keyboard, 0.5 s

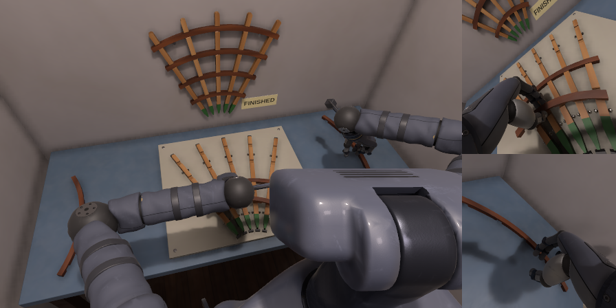R 427 747 654, -1 100 -1, 93 1 35, 24, tips 15 27 125, 24 67 125, 7 66 125, -10 40 66, -21 39 59. L 16 750 464, 0 100 -1, 24 -1 -97, 9, tips 15 -35 125, 23 -59 125, 7 -59 126, -10 -42 56, -22 -41 51. Base. Camera 796, 1 76 65, 100 -2 0

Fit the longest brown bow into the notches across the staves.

R> d57 f24 w17 e12 L> d12 f6 w4 q4 x9
